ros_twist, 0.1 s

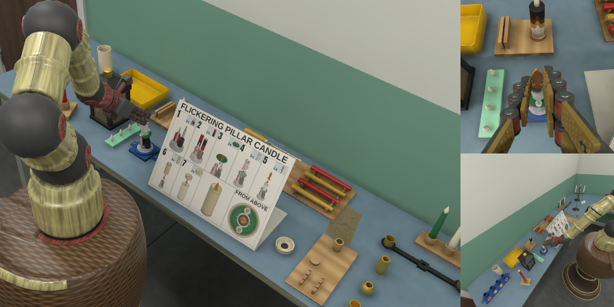R 541 84 163, 67 -20 -71, -29 -96 -1, 15. Base. Camera -626 -565 1183, 73 21 -66, 35 -93 9

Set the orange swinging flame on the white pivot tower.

twist: {linear: {x: 0.000, y: 0.000, z: 0.000}, angular: {x: 0.00, y: 0.00, z: 0.00}}
gripper: {position: 0.026}
cmd_vel: {linear: {x: 0.000, y: 0.000}, angular: {z: 0.00}}
